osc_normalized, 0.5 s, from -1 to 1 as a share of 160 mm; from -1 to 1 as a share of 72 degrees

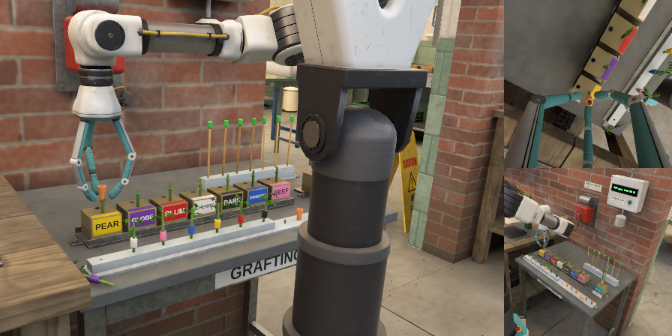R 445 213 98, 0 0 -100, -99 -11 0, 27, tips 0 -20 199, 18 11 199, -16 10 199. Camera -446 414 401, 83 -49 -27, -50 -86 5

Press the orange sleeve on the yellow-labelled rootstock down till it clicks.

[0.000, -0.004, 0.081, 0.000, 0.000, 0.000, 0.68, 0.000, 0.000, 0.000, 0.000, 0.000, 0.000, 0.000, 0.000, 0.000]
